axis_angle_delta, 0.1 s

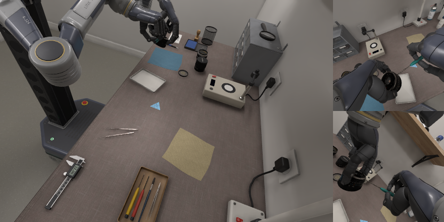R 515 6 254, 46 -4 -89, 86 27 44, 0, tips 18 35 107, 19 54 109, 7 45 64, -10 43 57, -22 42 52. L 496 107 220, -23 -36 -91, -97 0 25, 55, tips 16 -13 124, 24 -83 125, 6 -84 125, -10 -43 55, -22 -42 51. Camera 685 -605 596, -8 65 -75, 94 30 16

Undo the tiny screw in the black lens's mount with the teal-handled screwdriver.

right position: 0.0 0.1 -0.1; thumb: 0.0 0.5 -0.2; index: 0.0 -0.4 -0.2; middle: 0.0 0.0 0.0; little: 0.0 0.0 0.0
left position: 0.0 0.0 0.1; gripper: 4.0; thumb: 0.4 -4.2 -1.3; index: -0.2 2.1 -0.3; middle: 0.0 2.1 -0.5; ring: 0.0 0.0 0.0; little: 0.0 0.0 0.0
